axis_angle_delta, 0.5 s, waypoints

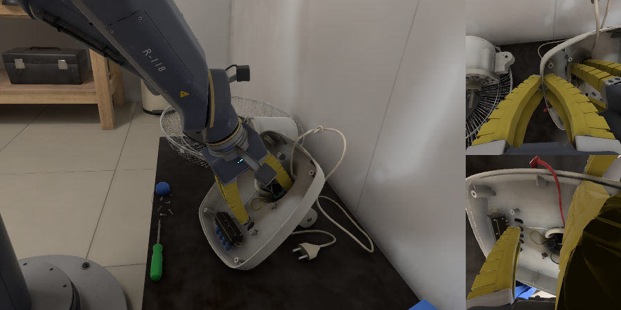R 564 2 88, 48 17 -86, 81 28 51, 81. L 552 93 147, 71 6 -70, 9 -100 1, 0. Camera 449 -473 432, 10 88 -46, 99 -8 5

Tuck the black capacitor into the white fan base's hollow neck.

right position: -1.1 -0.6 1.4; rotation: -0.36 0.91 0.20 5.6; gripper: 8.1
left position: 0.0 0.0 0.0; rotation: 0.62 0.20 -0.76 0.9
